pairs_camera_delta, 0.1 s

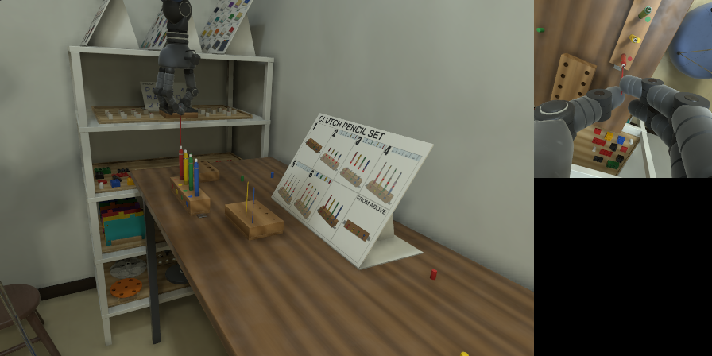R -261 -206 1031, -7 94 33, -65 21 -73, 0, tips 0 -10 175, 15 5 175, -15 17 178. Base. Camera 412, 5 -95 -32

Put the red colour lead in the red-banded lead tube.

position x=-1 y=+13 z=+4 grip=+1 thumb thumb_x=+0 thumb_y=+2 thumb_z=-1 index index_x=+0 index_y=-2 index_z=-1 middle middle_x=+0 middle_y=+0 middle_z=+0 | base forward=+0 left=+0 turn_left=+0.0
